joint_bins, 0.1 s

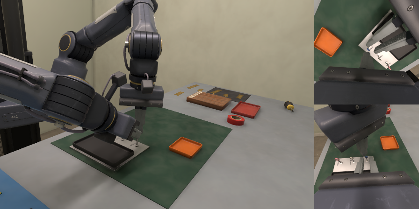R joints 10 75 46 62 -12 57 -85, 571 93 860, -16 79 -59, 98 20 0, 16. L joints 9 52 33 80 131 -68 -2, 554 131 853, 0 -1 -100, -65 -76 0, 0. Torso joints 459. Camera 958 -243 1125, -64 69 -34, 71 70 9

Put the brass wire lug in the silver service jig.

127 129 128 127 128 127 128 38 128 128 128 128 128 128 128 0 128
